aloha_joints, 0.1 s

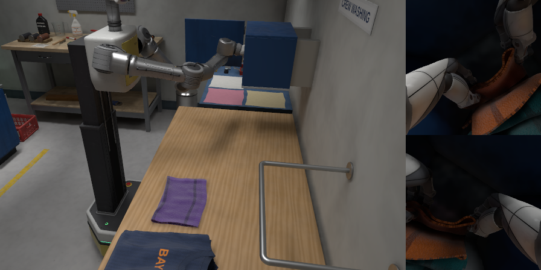R joints 80 3 -68 66 -4 -74 92, 799 204 1227, 66 9 -74, 75 -6 66, 0, tips 17 44 135, 27 57 137, 5 47 132, -11 51 132. L joints 32 19 2 104 5 -46 19, 796 336 1208, 79 -5 -61, -61 -5 -79, 15, tips 16 -33 134, 25 -62 136, 7 -66 135, -11 -62 132. Torso joints 825. Base. Camera 722 -1504 1749, -13 85 -51, 99 15 1
[0.551, 0.338, 0.035, 1.815, 0.081, -0.803, 0.326, 0.14, 0.016, -0.033, 0.134, 0.025, -0.062, 0.136, 0.007, -0.066, 0.135, -0.011, -0.062, 0.132, 1.395, 0.055, -1.181, 1.150, -0.063, -1.292, 1.598, 0.00, 0.017, 0.044, 0.135, 0.027, 0.057, 0.137, 0.005, 0.047, 0.132, -0.011, 0.051, 0.132, 0.825, 0.000, 0.000, 0.000]

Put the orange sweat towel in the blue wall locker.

[0.543, 0.335, 0.035, 1.819, 0.079, -0.800, 0.326, 0.07, 0.017, -0.037, 0.134, 0.025, -0.057, 0.136, 0.007, -0.062, 0.135, -0.011, -0.056, 0.132, 1.396, 0.055, -1.181, 1.150, -0.063, -1.292, 1.598, 0.00, 0.022, 0.078, 0.117, 0.020, 0.033, 0.125, 0.005, 0.043, 0.130, -0.011, 0.051, 0.132, 0.825, 0.000, 0.000, 0.000]
